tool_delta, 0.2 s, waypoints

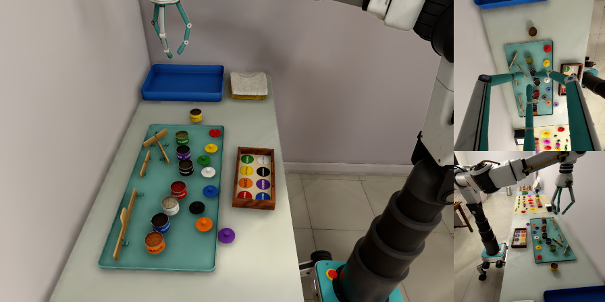R -169 388 893, 0 100 0, 78 0 -62, 28, tips 0 -20 199, 18 10 200, -18 10 200. Base. Camera 753, 0 67 74, 100 0 0

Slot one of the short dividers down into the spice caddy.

R499499547500500500501t500500500i500500500m499501500 B500500500
